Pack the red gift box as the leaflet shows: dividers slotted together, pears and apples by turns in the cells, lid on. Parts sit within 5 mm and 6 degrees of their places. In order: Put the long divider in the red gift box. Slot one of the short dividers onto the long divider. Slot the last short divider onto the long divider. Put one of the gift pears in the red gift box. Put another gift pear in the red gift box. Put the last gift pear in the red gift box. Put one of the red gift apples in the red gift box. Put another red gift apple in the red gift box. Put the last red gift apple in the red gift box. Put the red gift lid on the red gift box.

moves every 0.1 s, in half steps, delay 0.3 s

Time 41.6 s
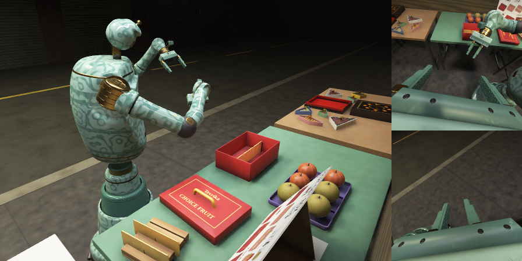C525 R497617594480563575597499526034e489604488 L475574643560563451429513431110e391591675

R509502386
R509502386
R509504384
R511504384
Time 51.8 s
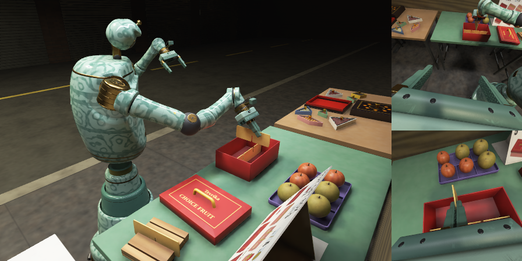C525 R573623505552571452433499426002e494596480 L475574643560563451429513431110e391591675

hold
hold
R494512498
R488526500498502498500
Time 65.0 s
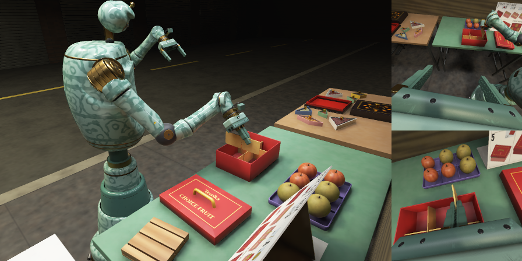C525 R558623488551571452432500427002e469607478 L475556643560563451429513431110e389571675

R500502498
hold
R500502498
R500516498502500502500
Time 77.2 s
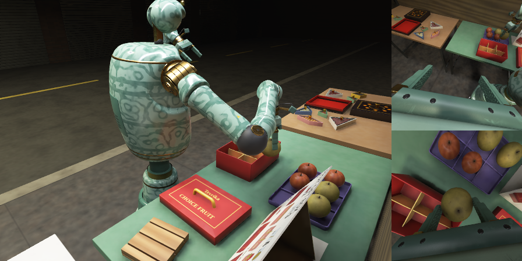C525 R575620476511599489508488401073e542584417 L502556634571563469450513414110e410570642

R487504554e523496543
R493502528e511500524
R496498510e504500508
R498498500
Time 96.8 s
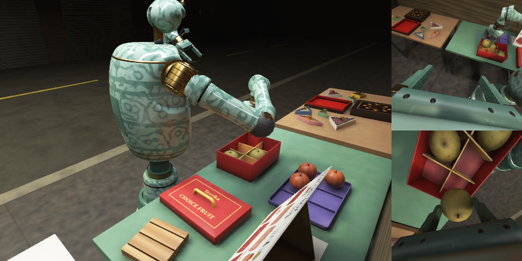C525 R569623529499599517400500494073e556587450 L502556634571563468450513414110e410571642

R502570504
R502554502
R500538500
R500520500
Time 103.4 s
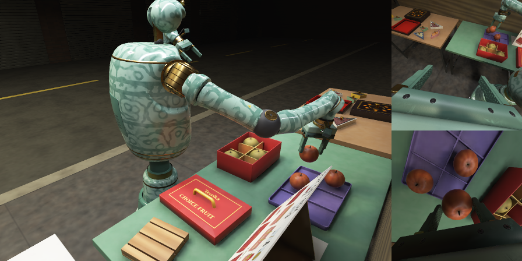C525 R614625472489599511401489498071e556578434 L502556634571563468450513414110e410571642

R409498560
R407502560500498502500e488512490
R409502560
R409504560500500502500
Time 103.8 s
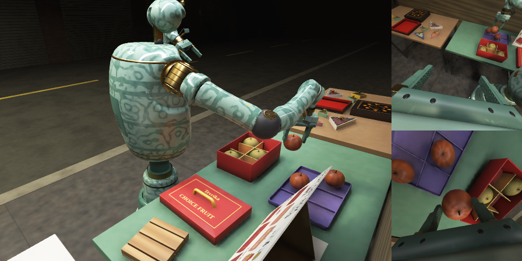C525 R598619483489599511401489498071e553576427 L502556634571563468450513414110e410571642

R409504560
R407506562
R411508560
R417508554
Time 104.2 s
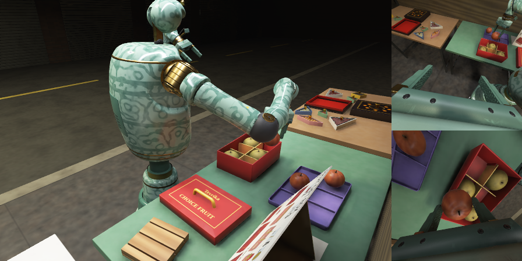C525 R579620495489599511401489498071e552578426 L502556634571563468450513414110e410571642

R425506548e505522534
R441504539
R455504529
R476502515
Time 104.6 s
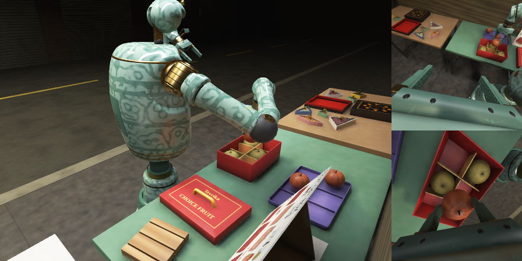C525 R561622507489599511401489498071e553581430 L502556634571563468450513414110e410571642

hold
hold
hold
R502518498498498500500
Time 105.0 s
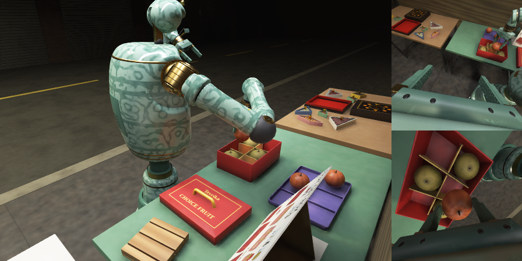C525 R554623512489599511401489498071e553584435 L502556634571563468450513414110e410571642

R504538498
R502556500498498500500
R500560500
R498554500
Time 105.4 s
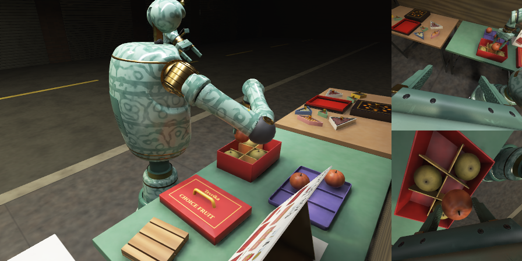C525 R554625512488599510401488497071e553585435 L502556634571563469450513414110e410571642

R498538500
R502520502
R506506506
R508498508
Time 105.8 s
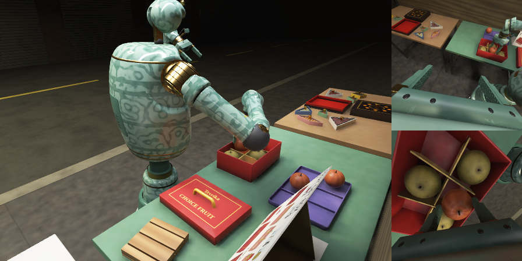C525 R554637512488599510401488497071e549591436 L502556634571563468450513414110e410571642

R506498506
hold
hold
R492498490e494504492
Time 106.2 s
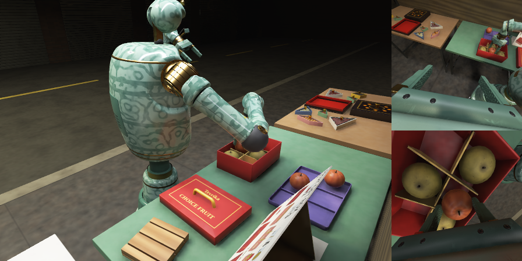C525 R555639513488599510401488497071e549593437 L502556634571563469450513414110e410571642

R484498482e490504484
R484498484
R488498490
hold
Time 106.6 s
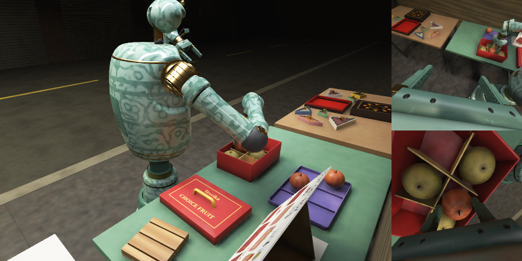C525 R554639512488599510401489497071e548593436 L502556634571563468450513414110e410571642

R500498500
R506498506
R510498510
R506502508
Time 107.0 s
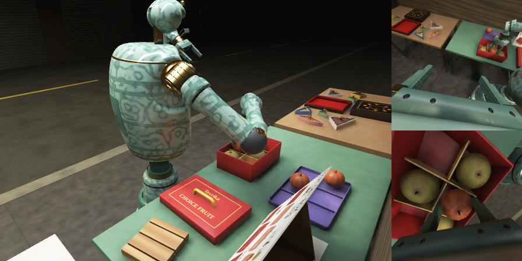C525 R553639511488599510401489497071e547593434 L502556634571563468450513414110e410571642

R502506502
R498520500
R498530500
R500532500
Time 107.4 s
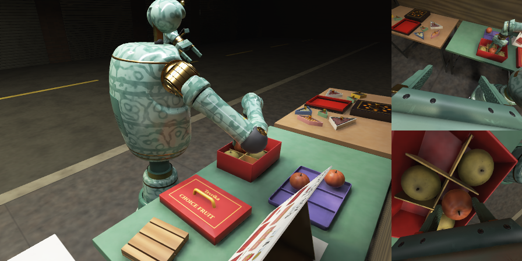C525 R554640512488599510401489497071e548594436 L502556634571563468450513414110e410571642

R500528498
R500516498
hold
hold
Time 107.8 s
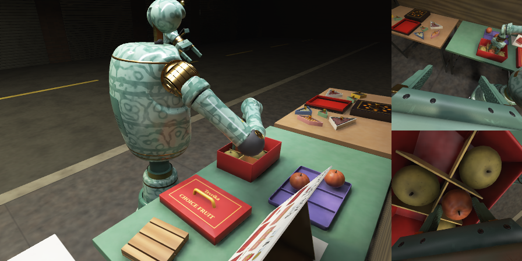C525 R554646512488599510401488497071e546596436 L502556634571563468450513414110e410571642

hold
R500500498500500500510
R500500498500500500504
R500484498
R500458500
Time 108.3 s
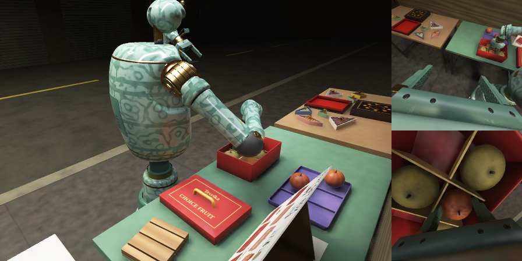C525 R554647512488599510401489497070e545597436 L502556634571563468450513414110e410571642

R500428500
R502406496
R519406478496500500500e530444489
R541428451492500500500
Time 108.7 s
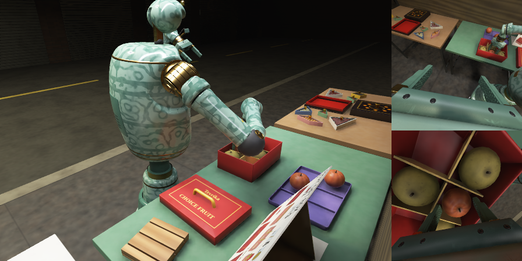C525 R554643512489599510401489497074e546595435 L502556634571563468450513414110e410571642

R560460425490500498511
R568488414488498496500
R572502410488498494500
R572506410486498494500
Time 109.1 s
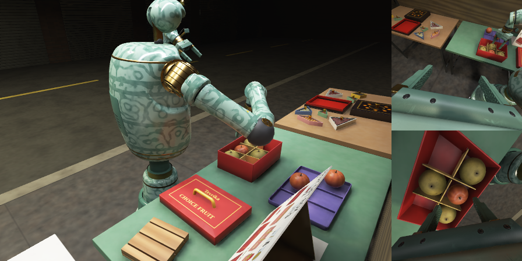C525 R558626507490599507401490497074e552584432 L502556634571563468450513414110e410570642

R572508410486498494500e485488468
R572510410486498494500e485494474
R572516410486500494500e485496476
R572520410486500492500e488498484
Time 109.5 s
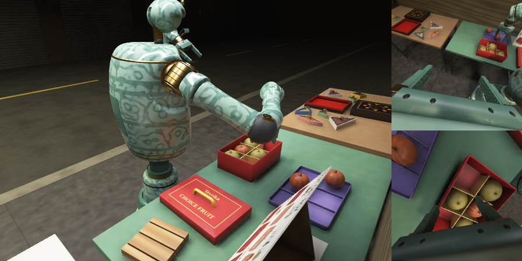C525 R573625488493600499400493497085e550577422 L502556634571563468450513414110e410571642

R568526416488498494500
R562528423488498494500
R549532439490498494500
R537530455
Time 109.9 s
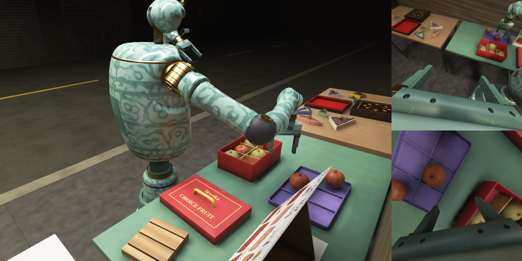C525 R589628470497599489400497496085e547576417 L502556634571563468450513414110e410571642

R523522473
R510510488498500498500
hold
hold
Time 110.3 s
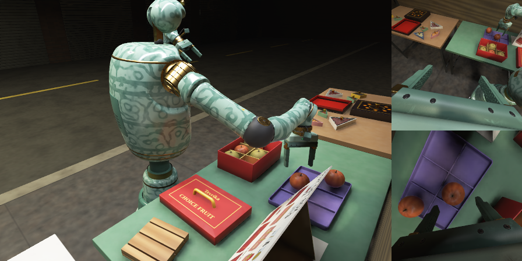C525 R599635456500599483400499495085e545578417 L502556634571563469450513414110e410571642

hold
hold
R500524496500500498500
R500548492500500498494
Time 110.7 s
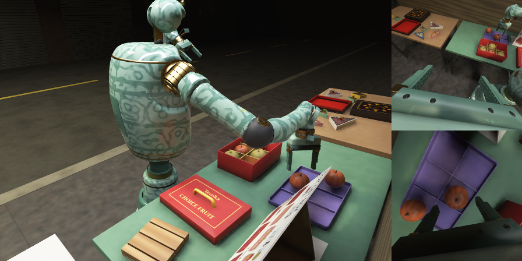C525 R601636455500598483400499495085e545579417 L502556634571563468450513414110e410571642

R500554490
R500542492
R500524496
R498508498498498500500
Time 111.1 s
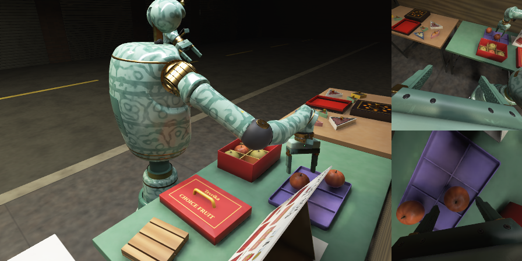C525 R601641454501598483400500495079e544581417 L502556634571563468450513414110e410571642

hold
hold
hold
R500500500500500498494
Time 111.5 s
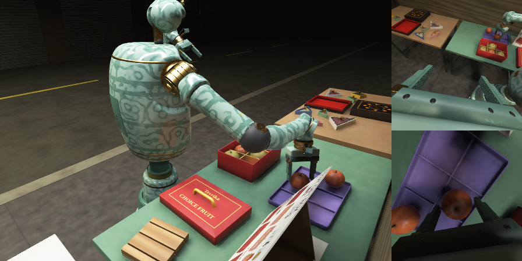C525 R601647453501598482400500495079e544583418 L502556634571563469450513414110e410571642

hold
hold
R500498500500500500494
hold
